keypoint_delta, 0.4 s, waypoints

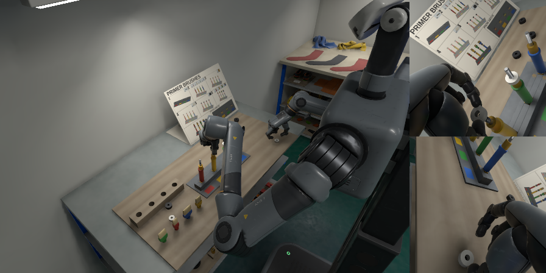R 311 837 1014, 0 100 0, -99 0 -16, 24, tips 17 19 108, 26 74 109, 6 44 75, -13 40 67. L -11 711 800, 1 100 1, 31 1 -95, 7, tips 17 -29 107, 25 -61 109, 6 -44 65, -13 -42 58. Camera 875, -4 63 78, 100 6 0

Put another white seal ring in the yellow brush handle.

R500500500504500501495500500t500500500i500500500m500500500r500500500 L500504500498500507502500493t500497499i500504498m500500501r500500500
